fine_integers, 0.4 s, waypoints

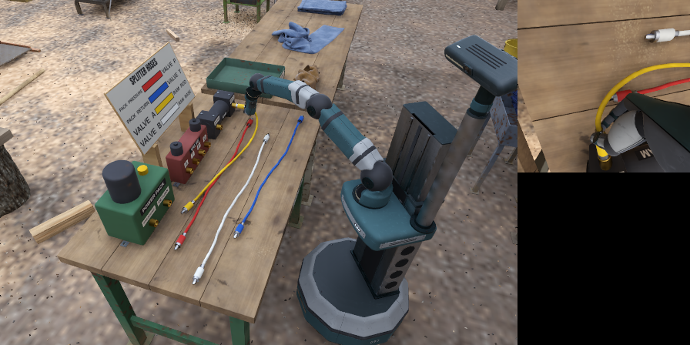R 408 -698 878, 18 -86 -48, 11 50 -86, 0, tips 20 37 123, 16 59 126, 6 45 63. Base. Camera 714 840 1872, -17 -71 -68, -97 24 0
40807,-69778,87824,111,25364,-14674,0,1984,3726,12331,1597,5897,12580,633,4526,6252,0,0,0

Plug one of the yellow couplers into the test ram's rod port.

42062,-70505,87946,108,25216,-14749,0,1846,6500,10954,2174,2700,10958,629,4524,6236,15,0,6
